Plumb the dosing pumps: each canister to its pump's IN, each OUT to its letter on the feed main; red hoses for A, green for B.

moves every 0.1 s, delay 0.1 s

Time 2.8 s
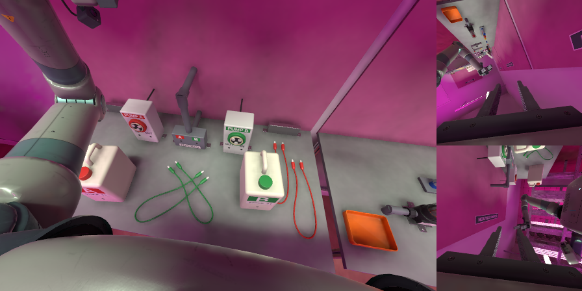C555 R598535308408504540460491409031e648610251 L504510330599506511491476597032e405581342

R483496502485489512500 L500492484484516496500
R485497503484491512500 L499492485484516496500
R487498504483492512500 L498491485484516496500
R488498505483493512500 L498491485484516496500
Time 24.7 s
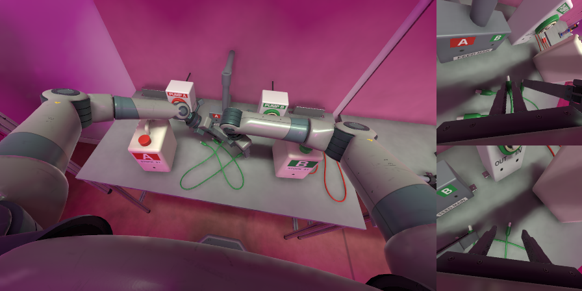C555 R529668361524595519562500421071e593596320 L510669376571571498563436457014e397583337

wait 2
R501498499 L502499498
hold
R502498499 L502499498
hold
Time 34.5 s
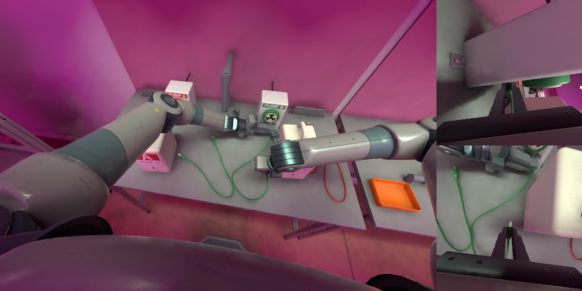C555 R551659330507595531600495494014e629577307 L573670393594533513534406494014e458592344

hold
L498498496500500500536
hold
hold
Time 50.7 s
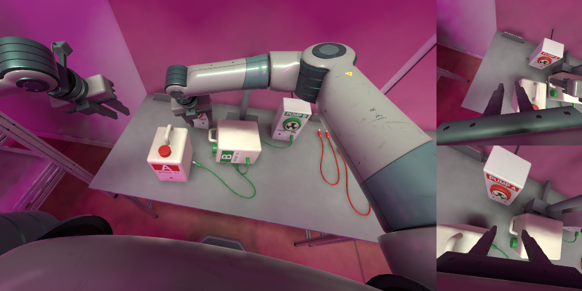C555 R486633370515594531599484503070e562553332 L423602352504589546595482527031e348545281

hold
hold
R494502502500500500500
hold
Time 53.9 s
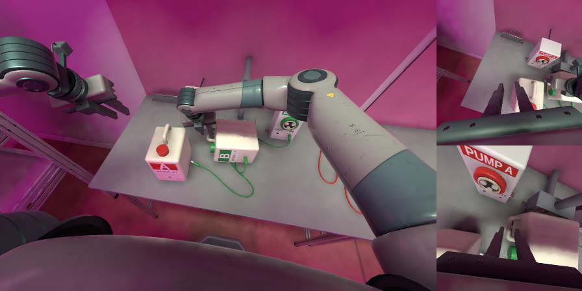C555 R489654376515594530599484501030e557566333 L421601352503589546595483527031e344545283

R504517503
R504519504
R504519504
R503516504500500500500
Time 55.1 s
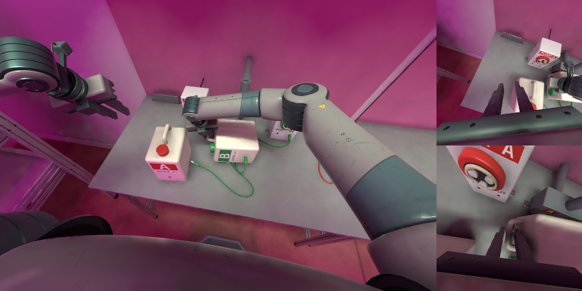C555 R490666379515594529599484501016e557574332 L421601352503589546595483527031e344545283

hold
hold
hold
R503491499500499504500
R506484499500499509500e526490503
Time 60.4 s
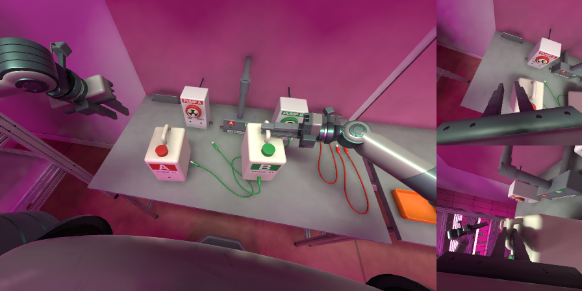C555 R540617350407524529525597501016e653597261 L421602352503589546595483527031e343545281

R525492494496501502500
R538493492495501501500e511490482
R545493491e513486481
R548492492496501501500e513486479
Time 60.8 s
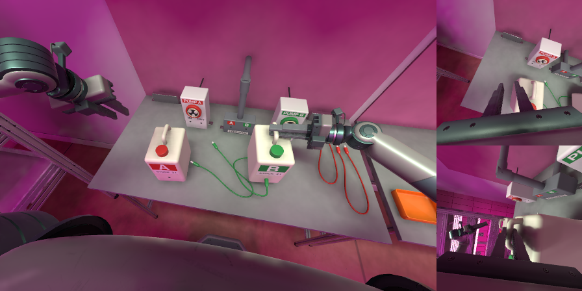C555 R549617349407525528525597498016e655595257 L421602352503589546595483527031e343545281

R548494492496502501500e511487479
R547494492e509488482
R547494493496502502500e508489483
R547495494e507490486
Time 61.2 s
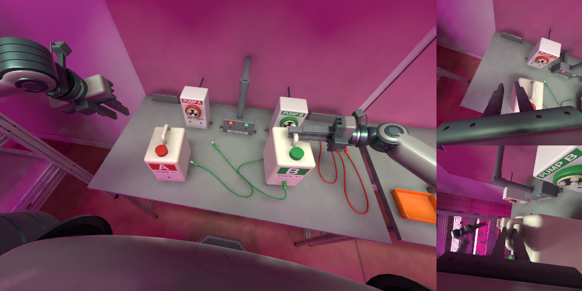C555 R566618347408526529526596496016e659591249 L421601352503589546595483527031e342545282

R546495495e506490489
R546496496e505491491
R544496496e504492493
R540496497e503494495
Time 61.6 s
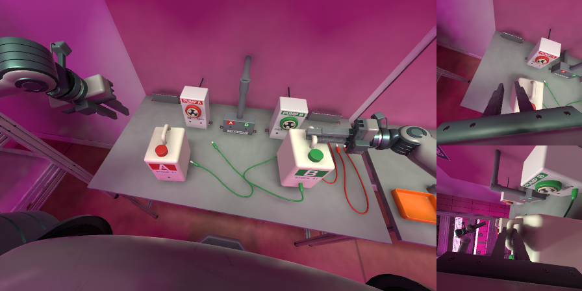C555 R582620346408526529526596495016e661587244 L421601352503589546595483527031e342545282

R534495497497502502500e502496497
R526493497e501497498
R519492496e501497500
R511491497e500498502
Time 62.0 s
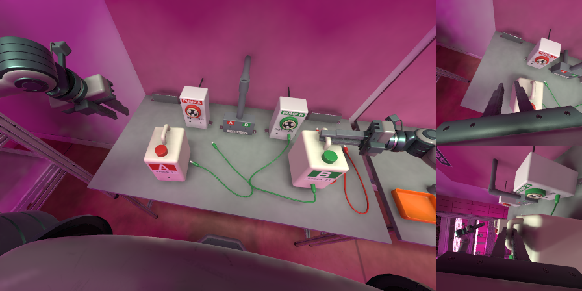C555 R594621346408526530526596495016e662586242 L420601352503589546595483527031e342545282

R505490497e500499503
R501490498e500499503
Re500500503
R500491498497500501500
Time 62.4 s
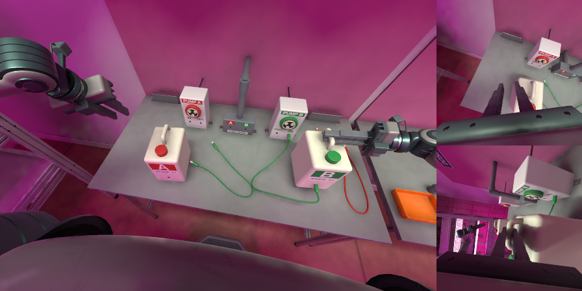C555 R596621346408526531525597494016e662586241 L420601352503589546595483527031e342545282

hold
hold
R499490497
R498491497
R498494498497500503500
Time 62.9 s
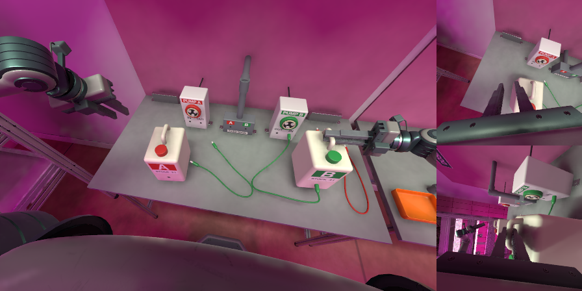C555 R597621346409526531526596494016e662585241 L420601352503589546595483527031e342545282

R497498499497499503500
R497501500497499504500
R496502500
R497502499497500503500
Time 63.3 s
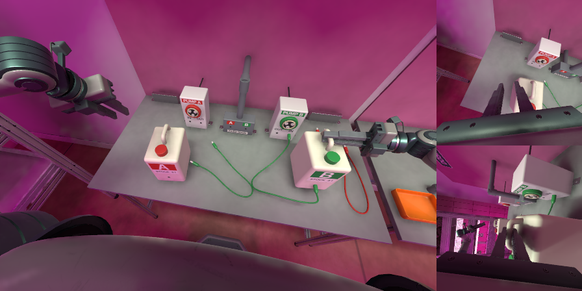C555 R596623347408525530525597494016e661588243 L421601352503589546595483527031e342545282

R498501498
R499500497
R499498498
R499495498497500502500
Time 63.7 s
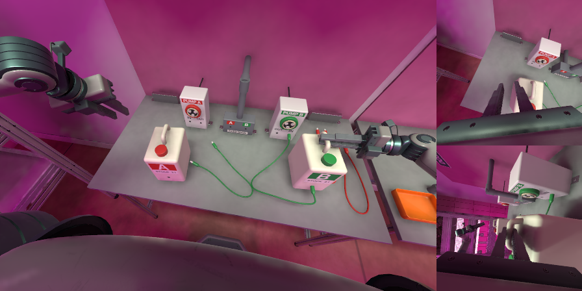C555 R596627347408524529524597494016e660590243 L420601352503589546595483527031e342545282

R497499498500500501511
hold
R497505497
hold
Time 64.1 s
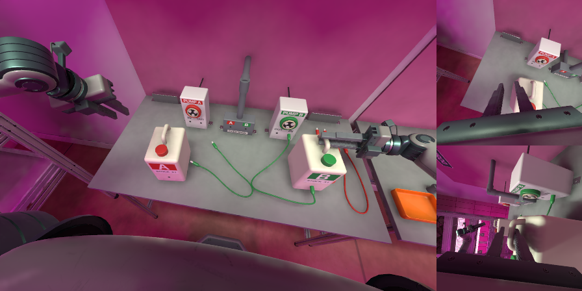C555 R596627348407523530523597496027e660591245 L421601352503589546595483527031e343545283

hold
hold
R500502498499500499500
R500501498
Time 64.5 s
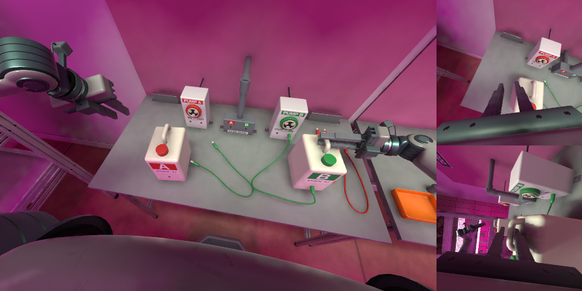C555 R596628348407523529522597495027e660592245 L421601353503589546595483527031e343545283

hold
hold
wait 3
R499500499
hold
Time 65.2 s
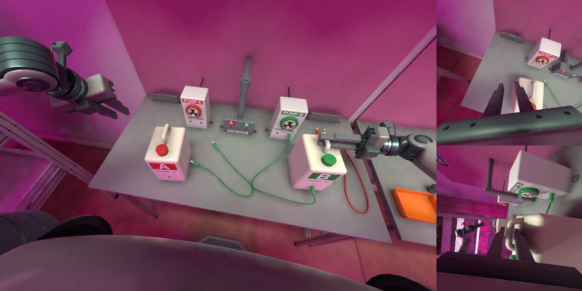C555 R596628348407524529523597494027e660591245 L421601353503589546595483527031e343545283

hold
hold
R507496496
R515494493
R522492491
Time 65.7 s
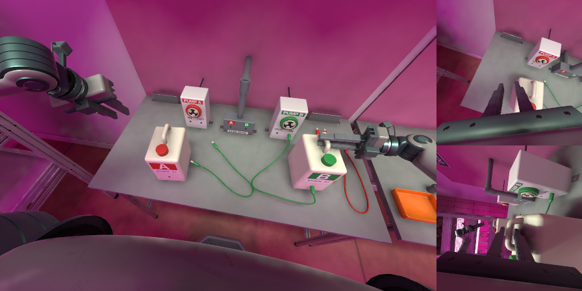C555 R596628347407524529523597494027e660591245 L421601353503589546595483527031e343545283

R525492491
R525493491e501498495
R522493492
R514496494
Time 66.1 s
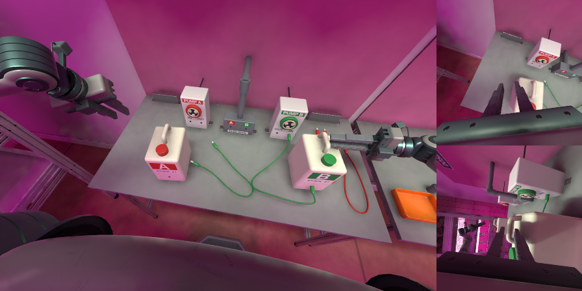C555 R605626345407524529523597494027e661589242 L421601353503589546595483527031e343545283

hold
R501498498
hold
hold
hold
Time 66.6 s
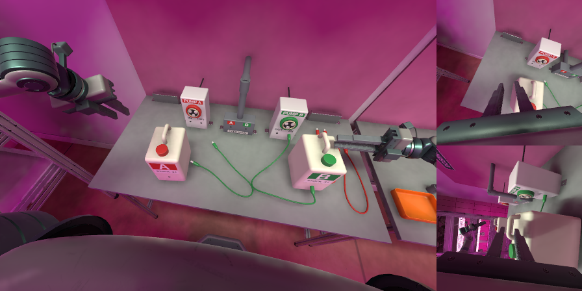C555 R609625344407524529523597494027e662589241 L421601353503589546595483527031e343545283

R500486499
R498473500 L500499500
R492461503500500496500 L501500508500499500500
R483459506499501492500 L503502517499498500500
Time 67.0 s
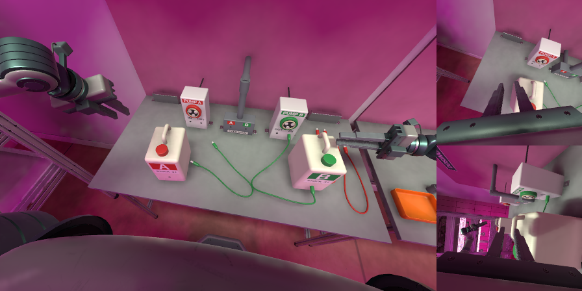C555 R608620344407524529523597494027e662587241 L421601353503589546595483527031e343545283

R473468511499502486500 L506504525499496500500
R465481516499502482500 L510506528500494500500
R460492518500502480500 L513507529501492501500
R458497519501501479500 L514508528501491501500
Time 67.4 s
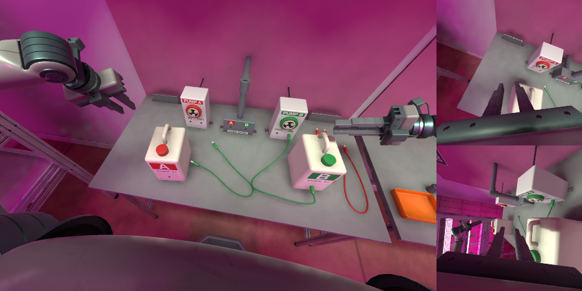C555 R599610348414541530540591492027e665580242 L423603362500589545593483532031e347543291

R458500519502501479500e496494531 L515508526502491501500
R458500519504501479500e494494536 L515507524502491501500
R458501518505501480500 L515507523502492501500e525493535
R458501519506500480500 L515507523502492502500
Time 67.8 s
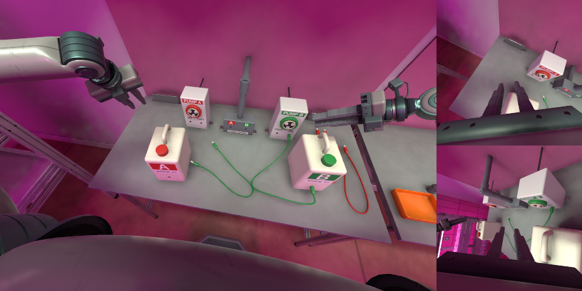C555 R583610355427560533562578494027e663577252 L429606372494588546589484542031e354541305

R459502519506500480500 L515508522502492502500
R459502519507500480500 L515508522502492501500
R461502518508499480500 L514508521501492501500
R462501517509499481500 L513507519501492501500
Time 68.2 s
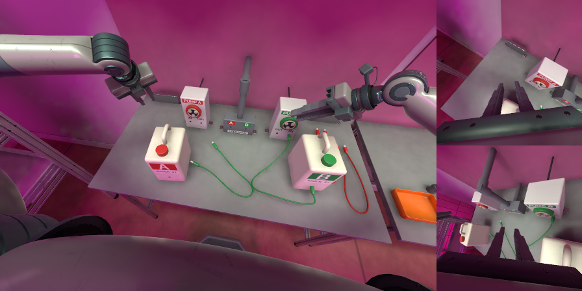C555 R569611362444574538579561500027e658577267 L434610380487587547585485551031e363539316

R467501515508499483500 L512505516501493501500
R474500512507499487500 L510504512501495501500
R485499506505499492500 L507502507501497500500
R494499502
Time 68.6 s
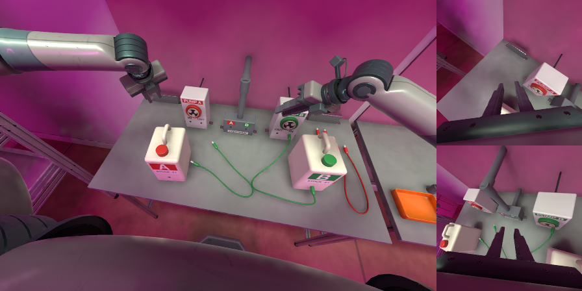C555 R557612367458579544590544506027e650577283 L438612386482587546581486557031e371540324

R499499499
R500499498500500500500
hold
hold
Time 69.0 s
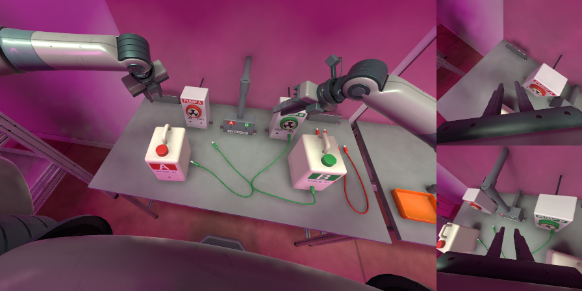C555 R557612368459579545590542507027e649578285 L439612386482587546580486558031e372540326

hold
hold
hold
hold
L501499499 B499496502
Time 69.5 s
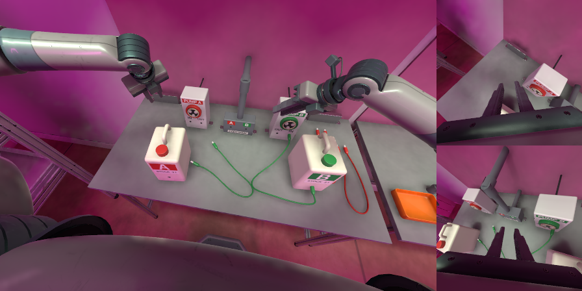C555 R557612367459580545590542507027e649578285 L439612386482587546580486558031e372540325

B495485509
B489471518
B485458525
B483451529
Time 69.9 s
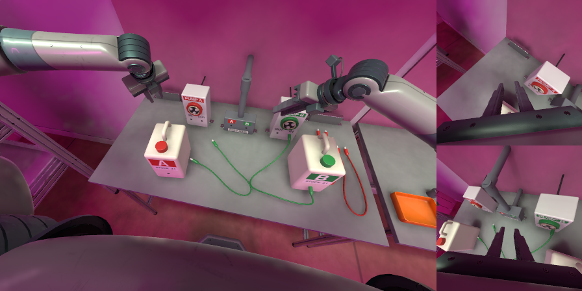C555 R558612367460580545591542507027e650577283 L440613386483587546580485558031e373540326

B482449530
B483454528
B488465522
B493480513
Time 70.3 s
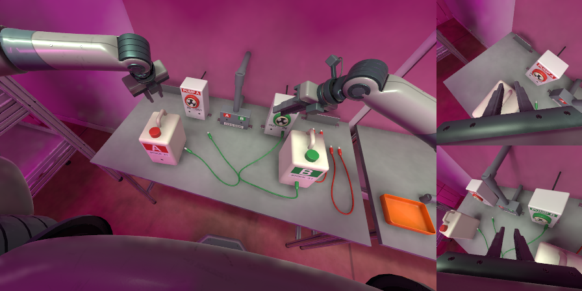C555 R556612368459579545590543507027e646578286 L438611387482587547580486558031e369540329

hold
hold
hold
hold
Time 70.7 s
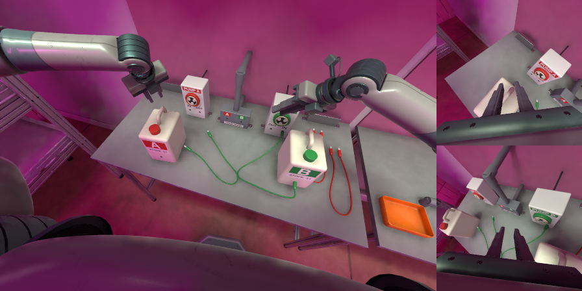C555 R556612368459580545590542507027e649578285 L438613387482587546580486558031e372540325

hold
hold
hold
hold
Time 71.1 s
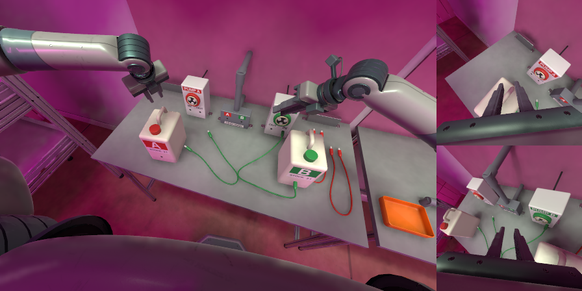C555 R557612368459579545590542507027e648578285 L439612387482587546580486558031e372540326

hold
hold
hold
hold
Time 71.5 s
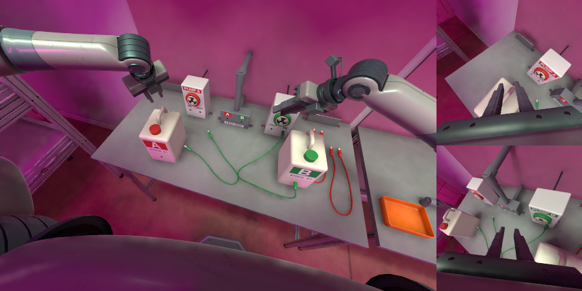C555 R557612367459580545590542507027e649578285 L439612387482587546580486558031e372540325

R490506503499498498540 L510501494500499500500
R479515508499496496540 L520504489501498499500
R465524514498494493532 L531509484501497498500
R458529517498493491500 L537513482501497498500
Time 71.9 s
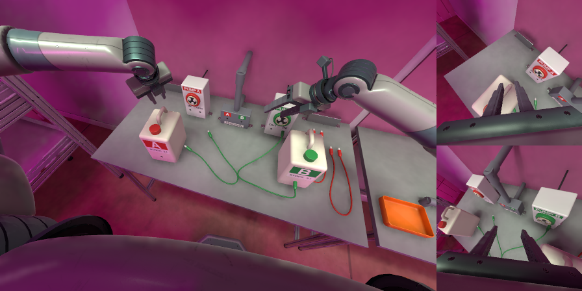C555 R552615370460581543591540509069e646579289 L443613385482587547579485559031e374540328

R453532518497492490500 L539518480501497498500e533510525
R453533518498492490500 L538522479501497498500e536510525
R453532517498492491500 L535525478502496498500
R453532517498492491500 L534527479502496498500
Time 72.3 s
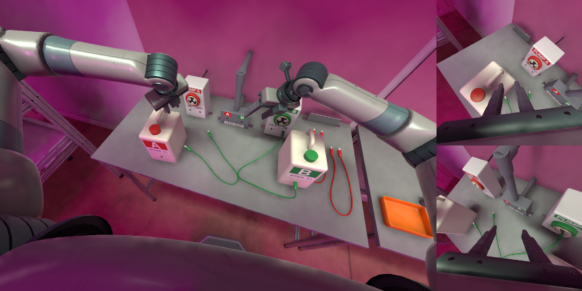C555 R536627376466587536594529517071e631583303 L457620378482586547576482562031e385544335

R453532517498492491500 L530530480501497498500
R453533518499493491500 L526533482501497497500
R454532518499493491500 L519536483
R453533518499493491500e440504527 L512538484502498498500e516529506
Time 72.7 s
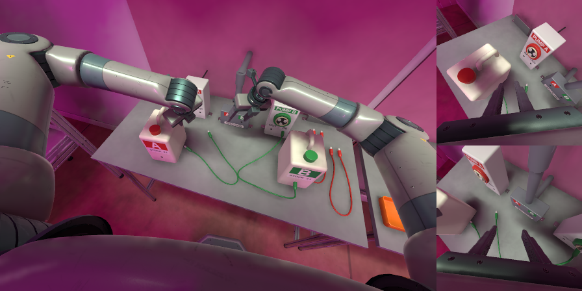C555 R519640382473591531595519526071e612586316 L467632372482586548573479565031e396552342

R454533517500493490500e438502524 L505540485502498498500e509528503
R455534517500493490500 L499540487502498497500e502527498
R457535515500493491500 L495540490502498497500
R460535514500494492500 L492537492
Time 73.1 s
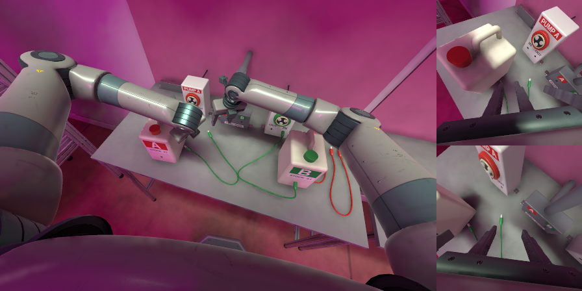C555 R502652389482594528594508534071e590587324 L469646367483585549571476566031e400562343

R467533510500495493500 L491531493501499498500
R475531507500497495500 L493523495
R487526503501498497500 L496513497
R495521500
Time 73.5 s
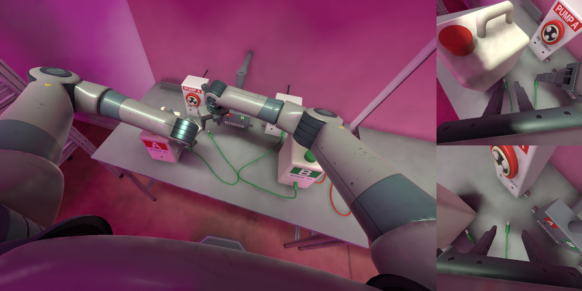C555 R491664393488596526592501540071e571590327 L466657365484585550569473567031e398570341

R501513499 L501500499
R501506499
hold
hold
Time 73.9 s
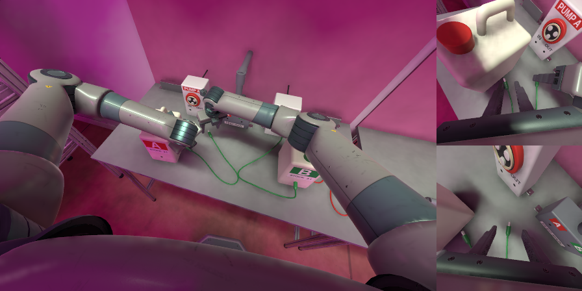C555 R490669393488596527592500540071e567593326 L466658365484585550569473567031e397571340

hold
hold
hold
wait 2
L501499498
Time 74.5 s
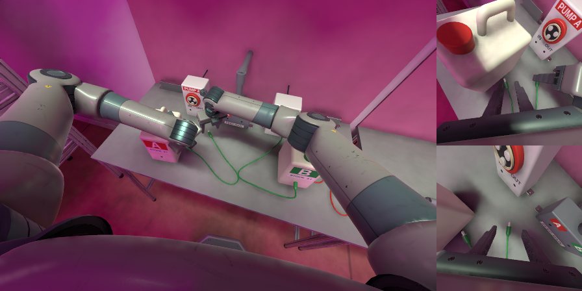C555 R490669393488596527592500540071e567593326 L466657365485585550569473567031e397571340

R502498498 L502499498
hold
hold
R501499499
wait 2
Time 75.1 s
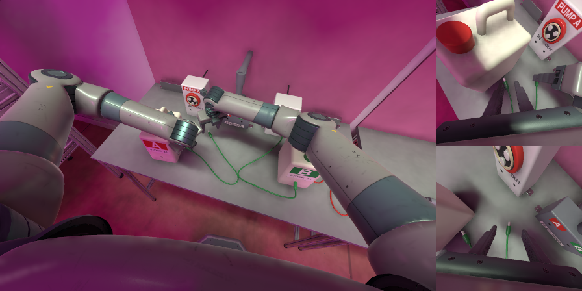C555 R491669393488596527592500540071e567593326 L466658365485585550569473567031e398571341

R500512499500500500461
R500524499500500501500
R500531499e490514494
R501529499e491512494
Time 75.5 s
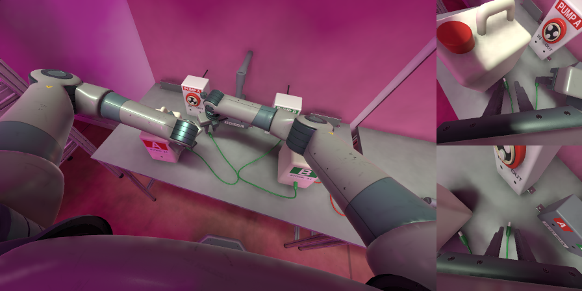C555 R490674393488596527592500540032e566595325 L466658365485585550569473567031e398571341

R501521499501500500500
R501513498
hold
hold
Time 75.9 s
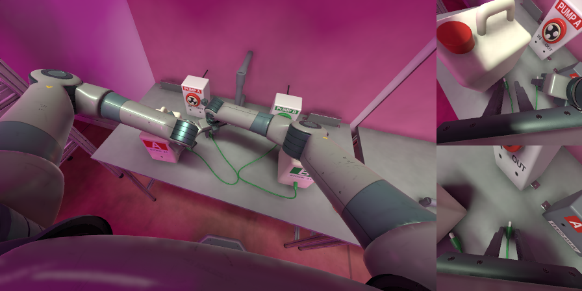C555 R490681393488595527592500540032e564598323 L466658365485585550569473567031e398571341

R501501498500500500468
hold
hold
R500501498
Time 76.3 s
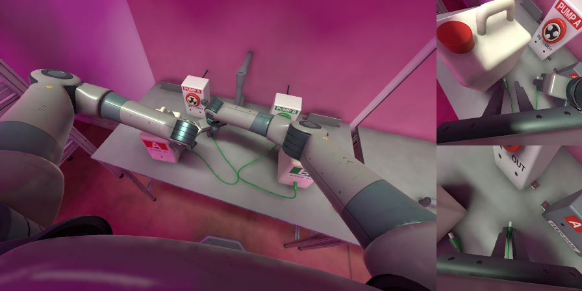C555 R490681394488595527592500540014e564598323 L466658365485585550569473567031e398571341

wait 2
R500489498499499502500 L501499499499499501500
R501478498498499504500 L502500500498497502500
R505473500496498510500 L503502502495494505500e518498509
R509477499494497515500 L503505503492491508500
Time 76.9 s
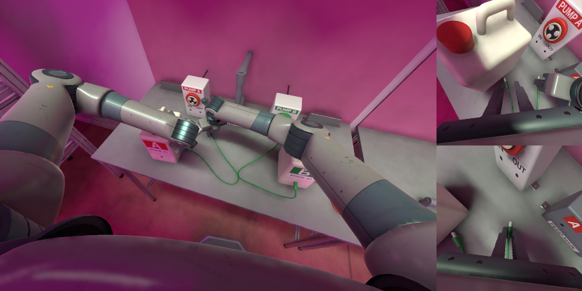C555 R490679393486595526591502541014e566598323 L466658365483586549569475568031e399571341

R511484499493496519500 L502507505489489509500
R510489499492496519500 L499509506488489509500
R508492499493497517500 L495511507489490507500
R505493498494498514500 L494514506491492506500e517504505
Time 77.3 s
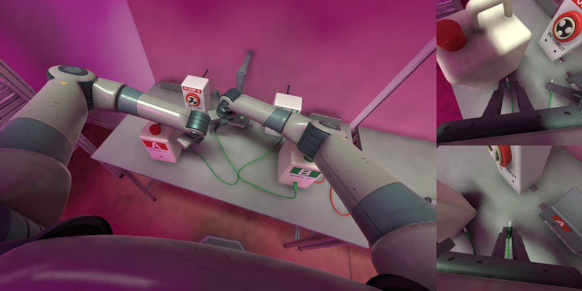C555 R493672393467593517587523543014e576598322 L466660367469588536562490578031e407571345

R503495497497499509500 L495516503494494503500e513506503
L498516501
L500512499
hold
